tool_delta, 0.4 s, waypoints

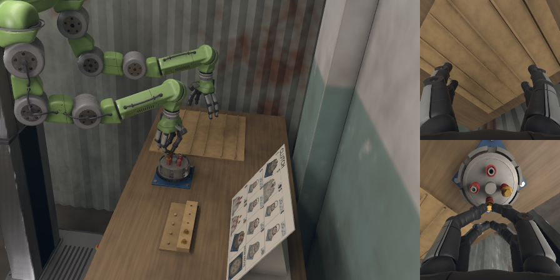R -99 874 1384, -7 100 7, -72 0 -70, 5, tips 18 -11 147, 18 10 146, -18 5 146, -18 -6 145. L 35 854 1700, 0 100 0, -64 0 77, 126, tips 18 76 146, 18 -76 146, -18 -71 147, -18 72 147. Base. Camera 975, 4 51 86, 100 -8 0

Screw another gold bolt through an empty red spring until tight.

R507486500510500601495t500516492i500479490m500481489r500519490 L500500500500500500500t500500500i500499499m500500500r500500500 B500500500
